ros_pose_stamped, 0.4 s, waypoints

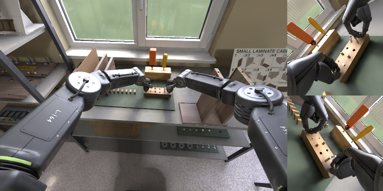R 695 -121 798, 0 0 -100, 94 34 0, 1, tips 13 34 103, 19 48 105, 5 47 104, -8 34 50, -18 34 45. L 697 28 796, -1 0 -100, -94 35 1, 1, tips 13 -34 103, 19 -46 104, 5 -48 104, -8 -35 49, -18 -34 44. Base. Head 4 47. Camera 135 5 1350, 68 5 -73, 7 -100 0
right_pose: {position: {x: 0.6948, y: -0.1207, z: 0.7981}, orientation: {x: 0.575, y: 0.818, z: -0.002, w: 0.002}}
right_gripper: {position: 0.0009}
right_thumb: {thumb_x: 0.0127, thumb_y: 0.0336, thumb_z: 0.1034}
right_index: {index_x: 0.0193, index_y: 0.0475, index_z: 0.1048}
right_middle: {middle_x: 0.0052, middle_y: 0.0466, middle_z: 0.1044}
right_ring: {ring_x: -0.0083, ring_y: 0.0340, ring_z: 0.0496}
right_little: {little_x: -0.0178, little_y: 0.0338, little_z: 0.0446}
left_pose: {position: {x: 0.6970, y: 0.0283, z: 0.7962}, orientation: {x: 0.571, y: -0.821, z: -0.003, w: 0.002}}
left_gripper: {position: 0.0007}
left_thumb: {thumb_x: 0.0128, thumb_y: -0.0336, thumb_z: 0.1030}
left_index: {index_x: 0.0195, index_y: -0.0460, index_z: 0.1045}
left_middle: {middle_x: 0.0054, middle_y: -0.0478, middle_z: 0.1043}
left_ring: {ring_x: -0.0080, ring_y: -0.0348, ring_z: 0.0489}
left_little: {little_x: -0.0181, little_y: -0.0341, little_z: 0.0442}
base: {forward: 0.0000, left: 0.0000, turn_left: 0.000}
head: {pan: 0.070, tilt: 0.820}

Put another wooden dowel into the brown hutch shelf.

right_pose: {position: {x: 0.6952, y: -0.1206, z: 0.8278}, orientation: {x: 0.575, y: 0.818, z: -0.001, w: 0.001}}
right_gripper: {position: 0.0000}
right_thumb: {thumb_x: 0.0129, thumb_y: 0.0369, thumb_z: 0.1016}
right_index: {index_x: 0.0189, index_y: 0.0452, index_z: 0.1041}
right_middle: {middle_x: 0.0052, middle_y: 0.0447, middle_z: 0.1037}
right_ring: {ring_x: -0.0084, ring_y: 0.0343, ring_z: 0.0493}
right_little: {little_x: -0.0174, little_y: 0.0339, little_z: 0.0444}
left_pose: {position: {x: 0.6970, y: 0.0290, z: 0.8256}, orientation: {x: 0.572, y: -0.821, z: -0.002, w: 0.002}}
left_gripper: {position: 0.0000}
left_thumb: {thumb_x: 0.0129, thumb_y: -0.0372, thumb_z: 0.1017}
left_index: {index_x: 0.0191, index_y: -0.0443, index_z: 0.1039}
left_middle: {middle_x: 0.0053, middle_y: -0.0454, middle_z: 0.1032}
left_ring: {ring_x: -0.0080, ring_y: -0.0349, ring_z: 0.0488}
left_little: {little_x: -0.0179, little_y: -0.0341, little_z: 0.0441}
base: {forward: 0.0000, left: -0.0002, turn_left: 0.000}
